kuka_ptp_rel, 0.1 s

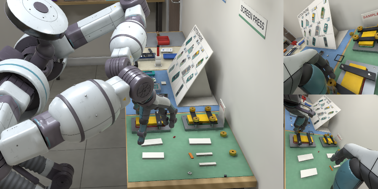R joints -7 99 60 118 112 -65 -13, 610 -349 164, -1 0 -100, 66 75 0, 119, tips 21 -14 152, 33 130 154, 9 130 154. L joints 151 17 -105 125 93 -106 159, 555 -13 64, 0 0 -100, -55 -84 0, 18, tips 22 -38 153, 33 -77 154, 9 -75 155. Torso joints 279. Camera 593 -1417 838, -2 89 -45, 100 1 -2

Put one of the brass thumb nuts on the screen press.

L: PTP_REL {A1 0.70, A2 -0.38, A3 -0.91, A4 -0.01, A5 0.26, A6 1.01, A7 0.13}
L: GRIP(2.3)
